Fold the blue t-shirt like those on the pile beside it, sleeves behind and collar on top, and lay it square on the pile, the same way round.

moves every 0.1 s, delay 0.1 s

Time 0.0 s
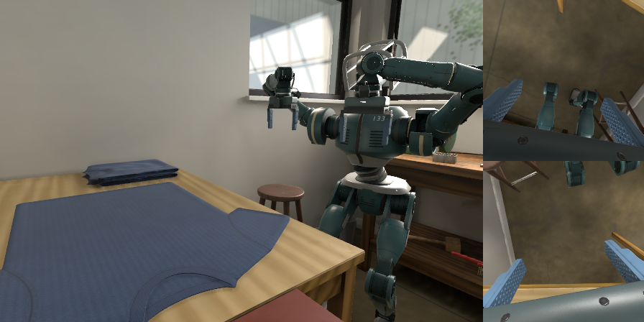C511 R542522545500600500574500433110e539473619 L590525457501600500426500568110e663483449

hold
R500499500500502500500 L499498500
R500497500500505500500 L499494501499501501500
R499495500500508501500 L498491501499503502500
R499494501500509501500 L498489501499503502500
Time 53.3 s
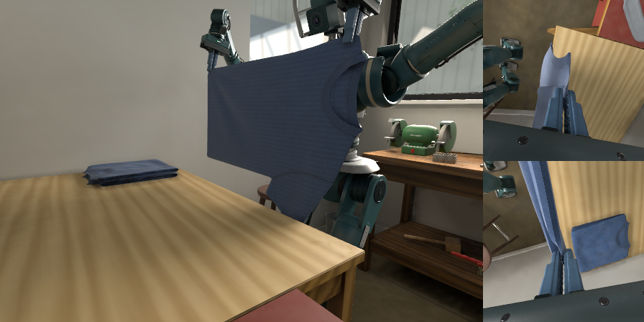C511 R468467549483598488421479443004e494459614 L561467420483598488421479443005e632446397

R500520500e500520500 L501519500e500520500
R500519500e500519500 L501519500e500520500
R500519500e500520500 L500520500e500520500
R500520500e500520500 L500520500e500520500
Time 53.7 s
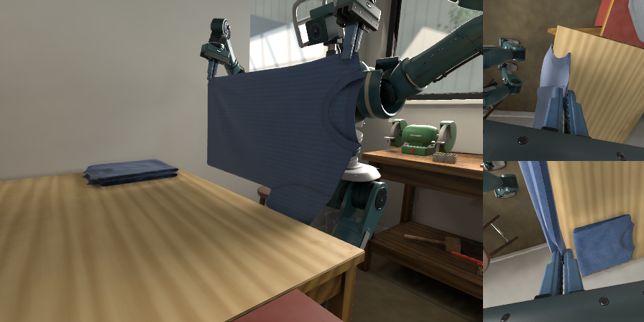C511 R468475549483598488421479443004e494467614 L561475420483598488421479443005e632455397

R499520501e500520500 L500519499e500519500
R500518501e500519500 L500518500e500519500
R500518500e500519500 L500518500e500519501
R500520500e500520500 L500520500e500520501
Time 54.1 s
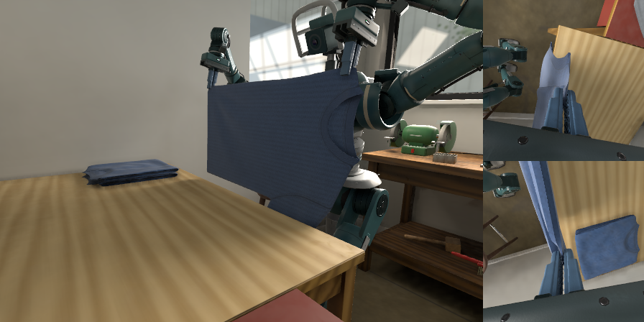C511 R468484550483598488421479443004e494476614 L561484420483598488421479443005e632463397

R500520500e500520500 L500520500e500521500
R500517500e500518499 L500517500e499519501
R500511500e501513499 L501511500e499515501
R500505500 L501505500
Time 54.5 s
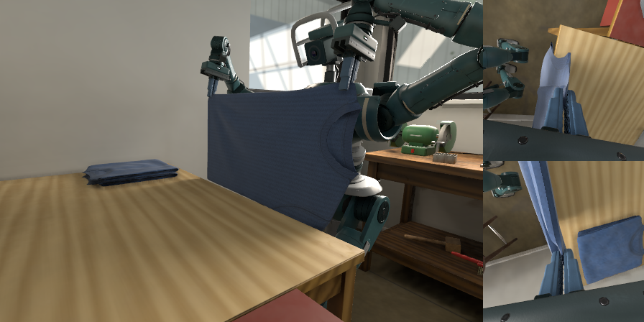C511 R468492549483598488421479443004e494483614 L561492420483598488421479443005e631471397

hold
hold
hold
hold
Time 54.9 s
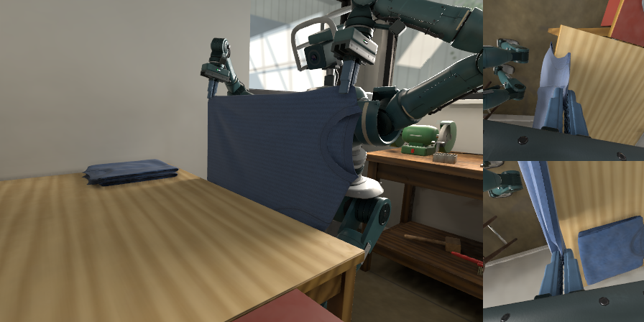C511 R468492549483598488421479443004e494483614 L561492420483598488421479443005e631471397

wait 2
R499507500 L499506499500500499500
R498513499501500499500e496510500 L498513498
R497517499e494512498 L497517498501500499500
R497518498501500498500e495511499 L497518497501500498500
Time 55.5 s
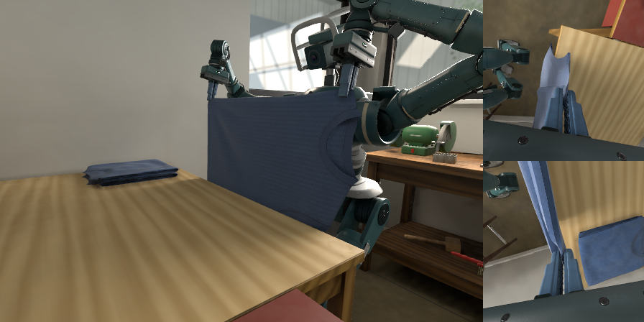C511 R467496549484598488420480443004e493487614 L560496420484598488420480443005e631473396

R496519497501500498500e496511500 L497520497501500498500
R495521497502500498500e496509499 L495521496501500498500
R493523496502500498500 L494523495502500498500
R492524494 L493523494502500498500
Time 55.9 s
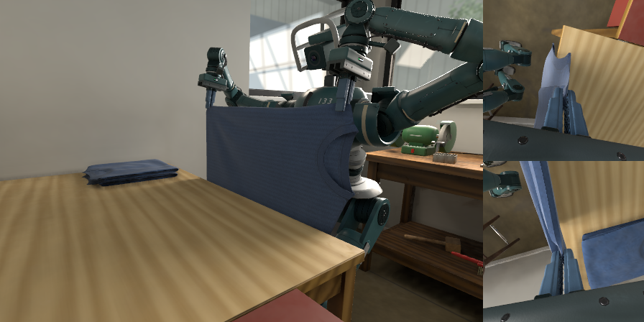C511 R465504548487599491420484442004e491491614 L559504418487599490420484442005e630476395

R491524494502500498500 L492524493501500498500
R490524493502500498500 L490525493501500498500
R488524491502500498500 L488525491502500498500
R486525490502500498500 L486525490502500498500e491502497
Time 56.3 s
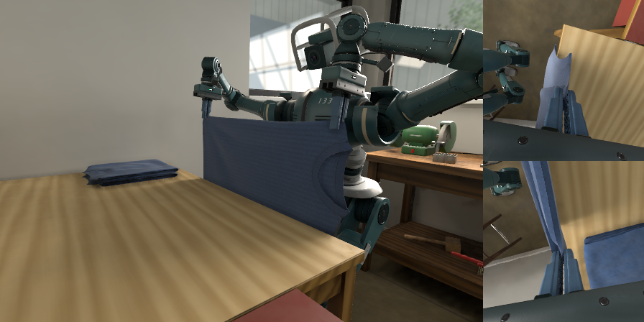C511 R461515545490599493420488442004e490492612 L555515415491599493419488442005e628479393

R484525489502500497500 L484525488502500497500e489500497
R483524488502500498500 L483524487501500497500
R481524487502500498500 L482524486501500498500
R480523486501500498500 L480524485502500498500
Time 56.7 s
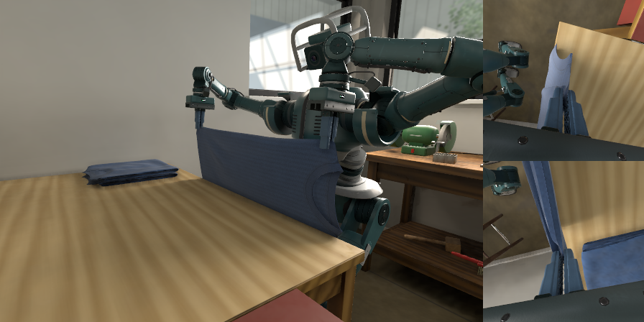C511 R454526540494600496419493441004e486489608 L548526410495600495419493442005e622479391

R478522485501500498500 L478523484502500497500
R477521483502500498500e486487477 L478521483501500497500
R476520482502500497500e485487474 L477520482501500498500
R475519482502500498500e484494473 L476519481502500498500
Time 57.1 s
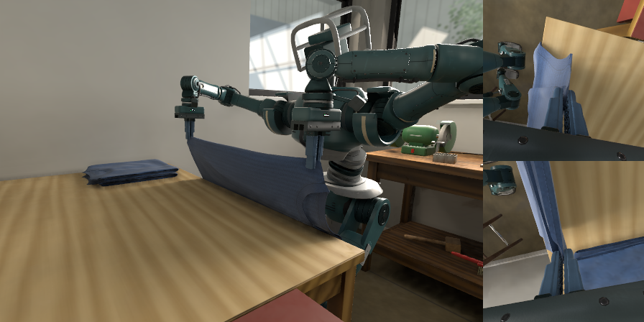C511 R445535533498600499419498441004e480484598 L538535404499600498419498442005e612480390

R474518482502500498500e483501472 L475518481502500498500
R474517482501500498500 L474517481501500498500
R475515482501500498500 L475515481501500498500
R475513482501500498500 L475514482501500498500
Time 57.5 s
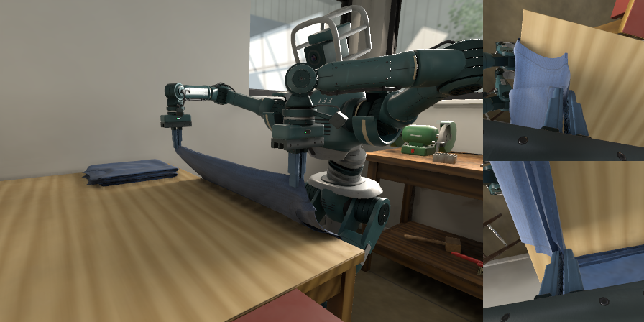C511 R434543525502600502419503441004e473485586 L528543396503600501419503442005e599481390

R475512482501500499500 L476512482501500499500
R476511483501500499500 L476511482501500499500
R478510484501500499500 L478509483501499498500e473504506
R479509485501500499500 L480509485e474505506
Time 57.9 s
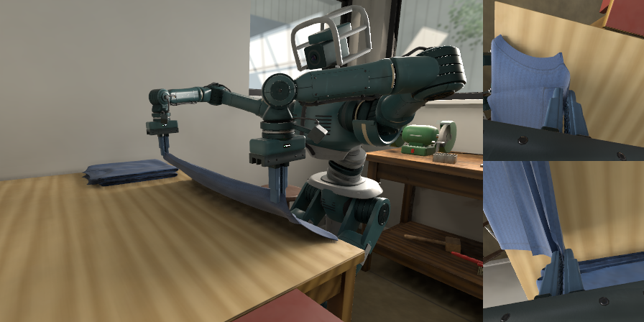C511 R424548518506600504419507441004e469487572 L517548388506600504419507442005e587484391

R481508487501500499500 L481507486500500499500e477507506
R483506489 L484506488e480505506
R490503493501500500500 L491503493e488504503
L497501497500500500500e496502501
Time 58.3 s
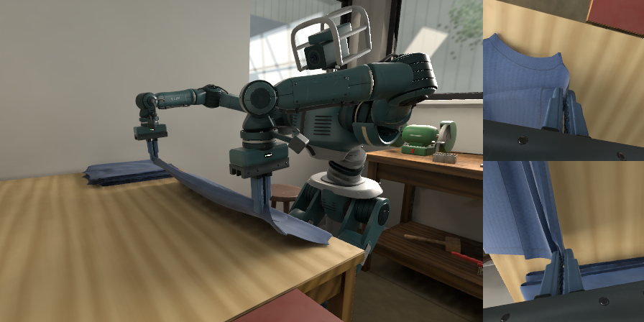C511 R416552512507600505419509442004e467489561 L510552383507600505419509441005e579487393

hold
hold
hold
R500500500
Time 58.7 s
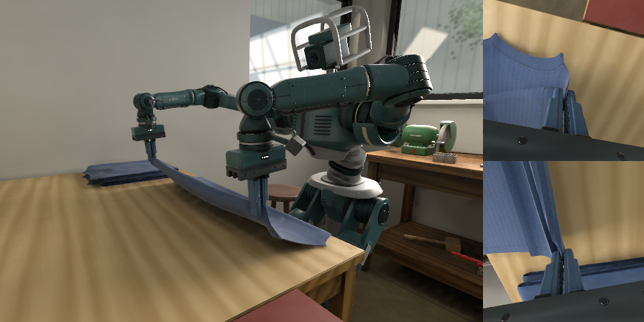C511 R416552512507600505419509442004e467489561 L509552383507600505419509442005e579487393

hold
hold
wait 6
B501500500
B509500500
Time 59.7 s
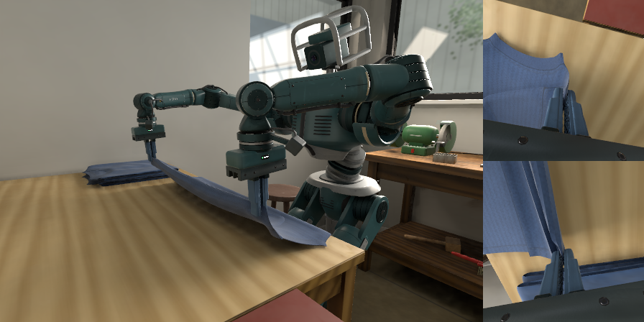C511 R416551512507600505419509442004e467489561 L509552383507600505419509442005e579487393

B522500500
B537501500
B548501500
B557501500
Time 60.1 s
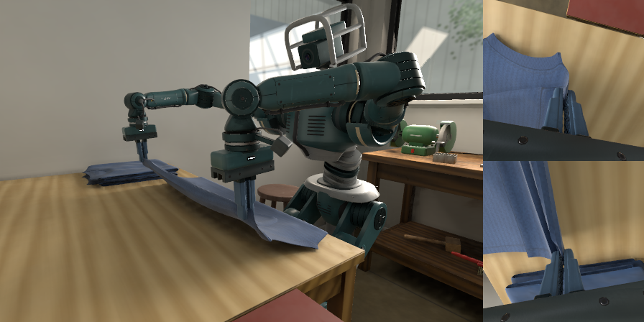C511 R405551504507600505419509442004e455489552 L498551374507600505419509442005e568487385

B561501500
B562501500
B559501500
B552501500
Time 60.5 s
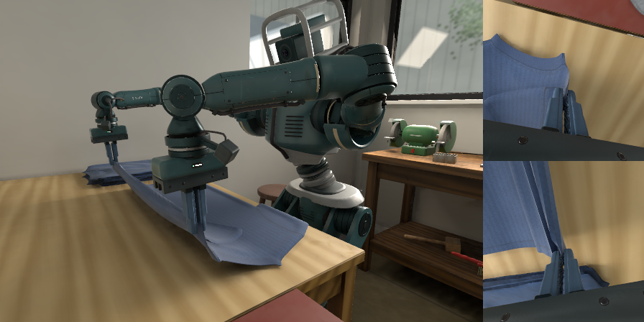C511 R383552488507600505419509442004e434489537 L477552359507600505419509441005e546487370

B542501500
B531501500
B518500500
hold
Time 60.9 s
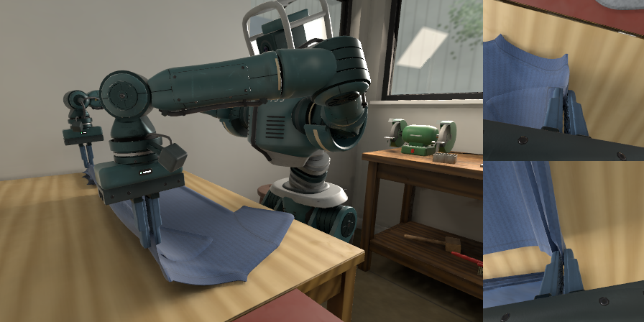C511 R372552480507600506419509442004e422489528 L465552350508600505419509442005e535487361

hold
hold
hold
hold
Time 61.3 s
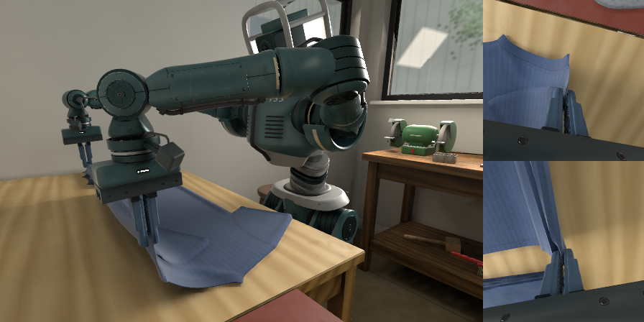C511 R372552480507600505419509442004e423489529 L465552351507600505419509442005e535487362

hold
hold
R500500500 L500500500
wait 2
R498502499 L498502498
R495505497 L496505496
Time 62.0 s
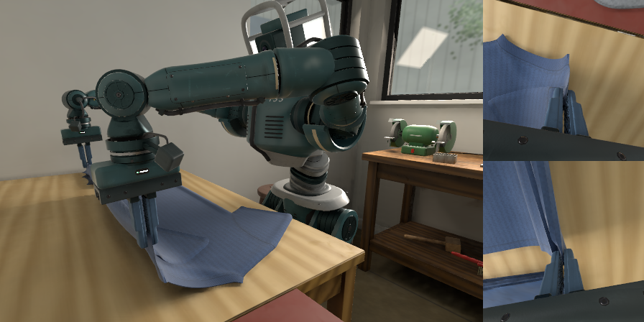C511 R372552480507600505419509442004e422489528 L465552350507600505419509441005e534487362

R493508495 L494508495
R492510495 L493509494
R491511495 L492511493
R490513494500500501500 L492513493
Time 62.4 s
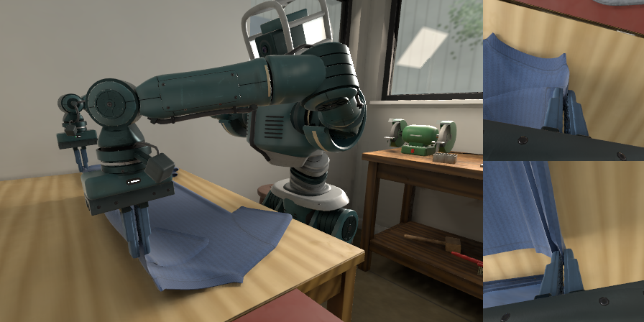C511 R368556478507600505419509442004e422493523 L462556348507600505419509441005e530490363

R490514494 L492514492499500501500
R491515495 L492515492
R491516495499500501500 L492516493
R491517495 L493517494
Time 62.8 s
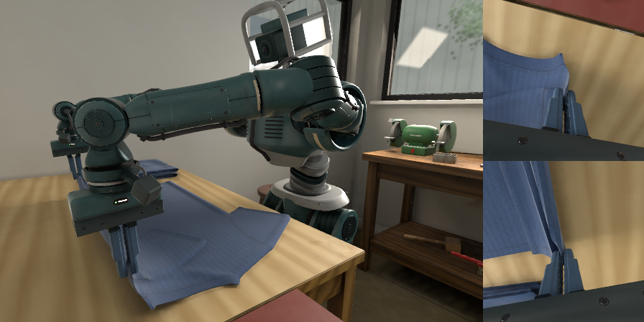C511 R365562475506600505419508442004e422498516 L458562345506600505419508441005e526495364

R493517496 L493516495
R494516496 L494516495
R494515497 L495515495
R495514497 L496514496499500501500
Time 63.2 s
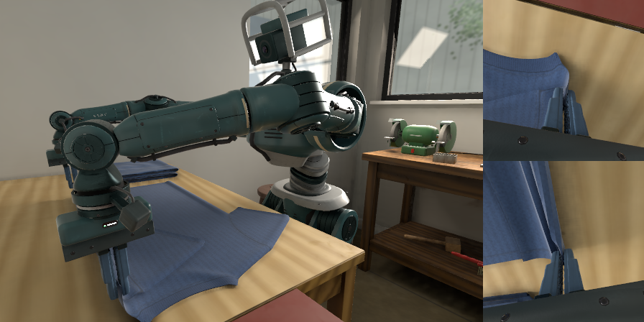C511 R362569474506600504419508442004e422504510 L456569343506600505419508441005e522500366

R496513498 L497512497
R497511498 L498511498
R498507499500500501500 L499506498
L500502499
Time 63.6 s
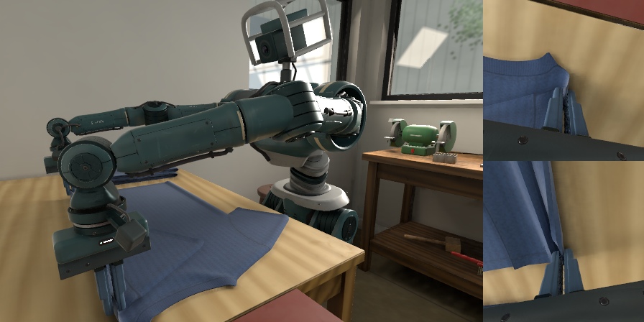C511 R361574473506600504419507442004e423508505 L455574342506600504419507441005e520502367

hold
hold
hold
hold
R499500500500500501515 L499500499499501500515
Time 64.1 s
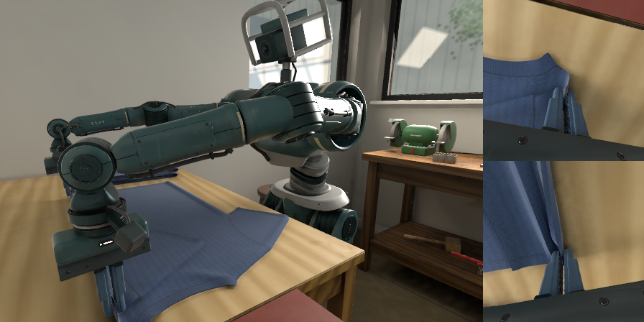C511 R361574473505600504419507442004e423508506 L455574342505600504419507441005e520502367

R498500499499500501500 L498500498499501501500
R497499498498500502500 L497499497499500502500
R497498497498500502500 L496498498499500502507
R496497497498500503500 L496498498498500503500
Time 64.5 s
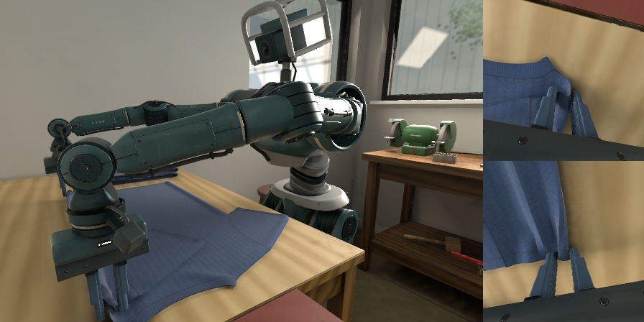C511 R360573472503600502419504442019e423507508 L454573341503600503419504442022e520502367

R496497496498500503510 L496498498497500504508
R496497497498500503500 L496497497498500503500
R496496497498500502500 L495496497498500502500
R495493497498500503500 L495493497498500503500
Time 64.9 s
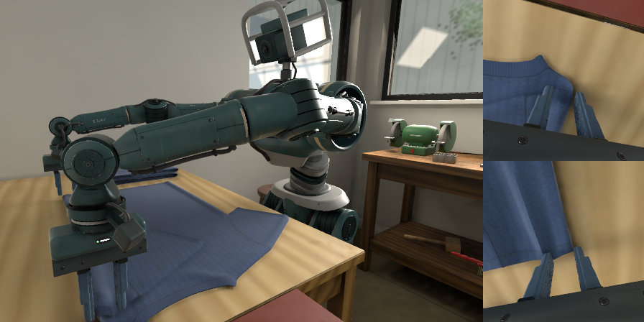C511 R358572471499600499419499442029e422506509 L452572340499600499419499442030e521501366

R495489496497500504510 L495489497497500504510
R495485497497500504500 L495485496497500504500
R495481497497500503507 L495481497498500503506
R497477498498500503500 L497476498498500503500
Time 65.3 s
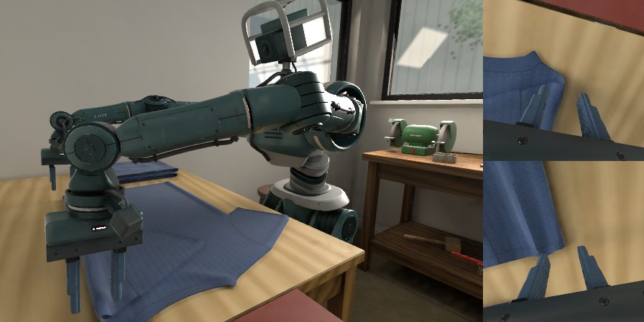C511 R356566469494600495419492442045e422502513 L450566339494600495419492442045e523498365

R500472499 L500473500
R504468503 L504469503
R508466506501500499500 L508466506501500499500
R514463510502500497500 L514463509502500497500e512477499
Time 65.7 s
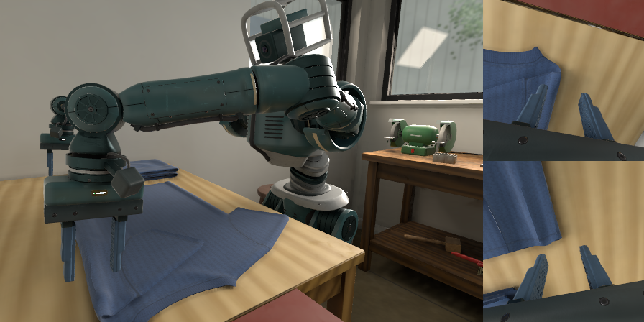C511 R357553470492600495419491442045e422494518 L451553340493600494419491442045e527491364

R518461512502500496500 L517461513503500496500e513476500
R521462515503500495500 L521462515504500495500e515477500
R521467516504500495500 L521466516504500495500e514483499
R514480510503500496500 L514480510e509489499
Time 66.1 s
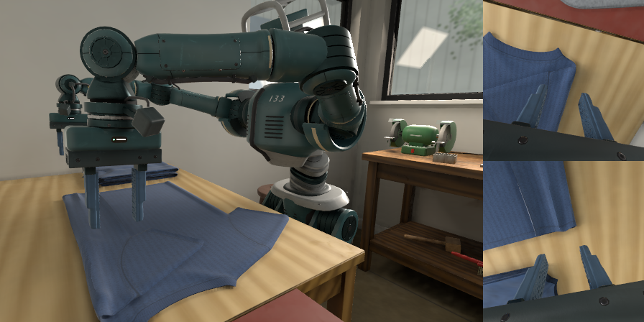C511 R365537476498600499419498442045e423485525 L460537346499600499419498442045e533481364

L505494503
R500500500 L500501500501500499500
hold
L500500500
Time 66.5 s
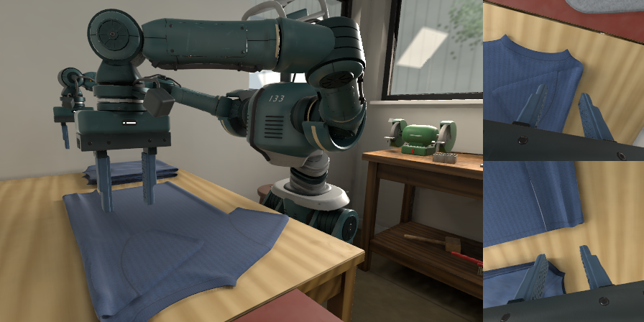C511 R367535477500600500419500442045e424484526 L461535346500600500419500442045e534480364

B499499500
B494495500
B484488501
B474480502
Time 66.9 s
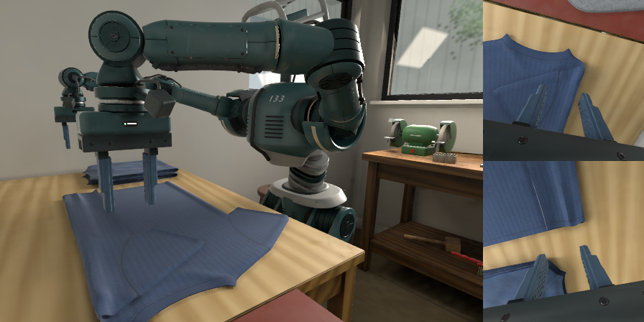C511 R367535480500600501419501442045e425484529 L462536349500600500419501442045e535480367

B467473503
R500500501 B463470503
B463470503
B467474503
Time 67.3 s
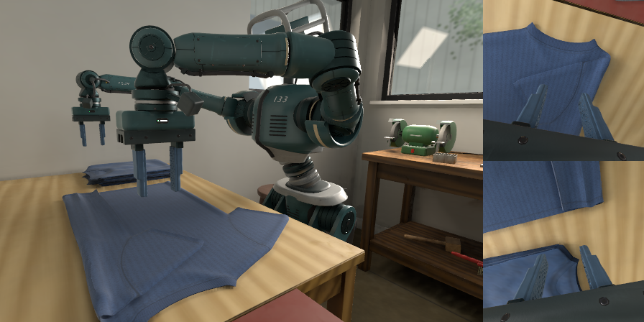C511 R373535498500600500419500441045e430484547 L469535368500600500419500441045e542480386

B475480502
B485488501
hold
hold
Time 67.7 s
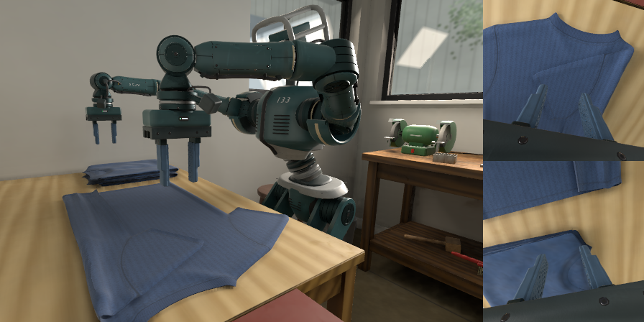C511 R376535507500600500420500441045e432484556 L472535377500600500420500441045e545480395

hold
hold
hold
hold
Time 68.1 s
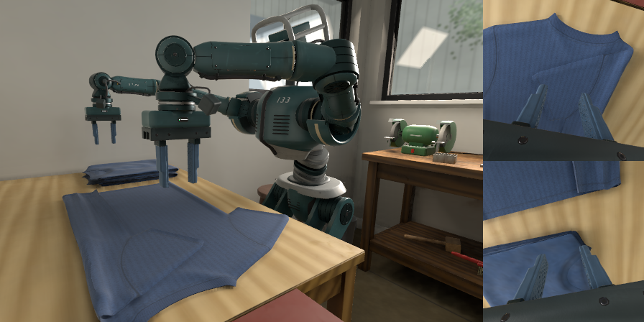C511 R376535506500600500420500441045e432484555 L472535376500600500420500441045e545480395

hold
R509500502500500500505 L510500510500500500506
R519500505 L521500521
R526499506 L529499527
R528500506 L531500530
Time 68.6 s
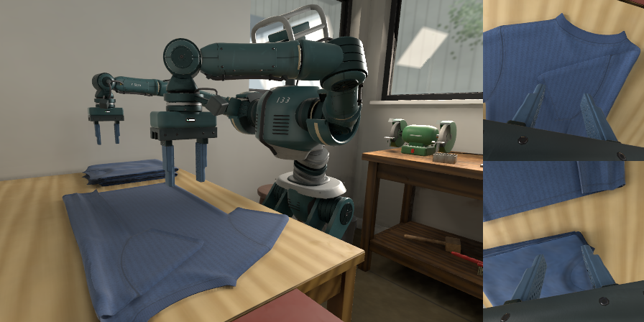C511 R381535507500600500420500441050e433482563 L478535382500600500420500441051e554478392

R529502507 L532502533
R530503507 L534503534e533496496
R532503507 L535503535501500500500e533498497
R533505507 L536505536e532501498
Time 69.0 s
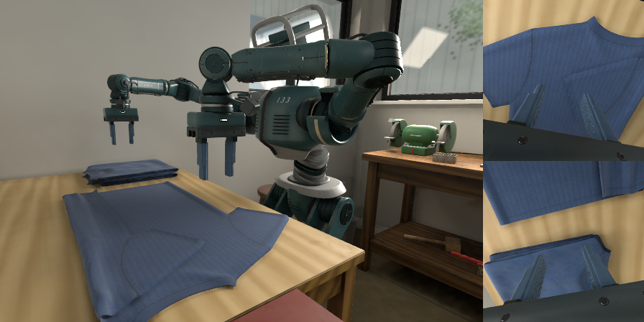C511 R394536510500600500420500441050e435482574 L492536396500600499420499441051e569477390

R532507507 L536507536e529504498
R530509507 L535509535e526505499
R528510507500501500500 L533510532e523506499
R527512507 L531512530e520508499
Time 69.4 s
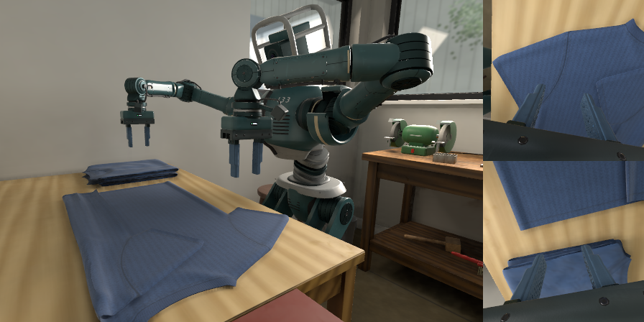C511 R407539513500600500420500441050e438483583 L507539411499600499419499441051e580479390

R525514506 L528514528e516506500
R523516505 L525516525501501499500
R519517504 L521516521
R516518504 L518518519
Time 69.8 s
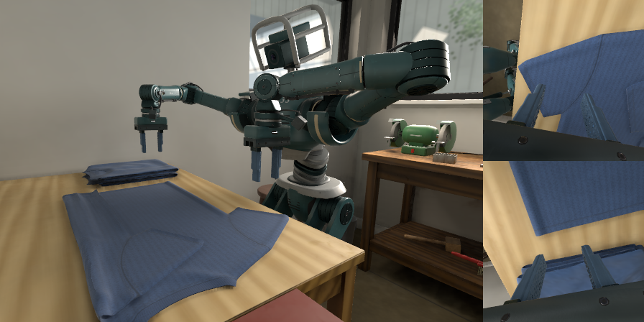C511 R418545515499600500419499441050e439486588 L518545422500600500419500441051e586482389

R513519503 L515519516
R511519503 L513519512
R509519502e500503501 L510519509
R507519501 L507519507
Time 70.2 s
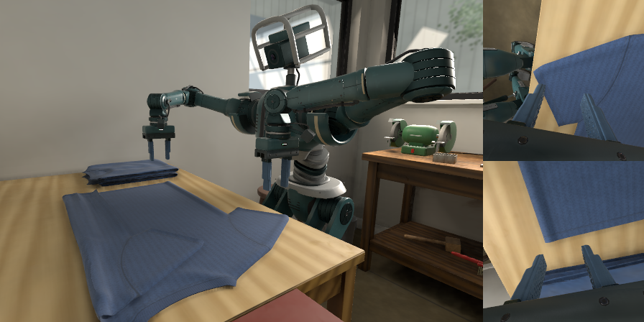C511 R423553517500600500419500441050e439489590 L525553428500600500419500441051e587486389

R504518500 L505518505
R503518501 L503517503
R502516501 L502516502
R501513500 L501513501e498510497
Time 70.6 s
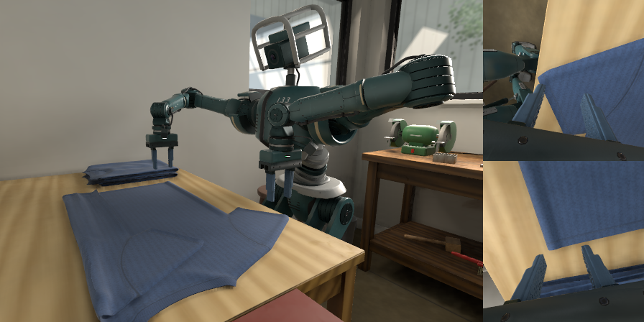C511 R425561517500600500419500441050e439491589 L527561430500600500419500441051e586489388

R500508500 L500507500
L500503500
hold
hold
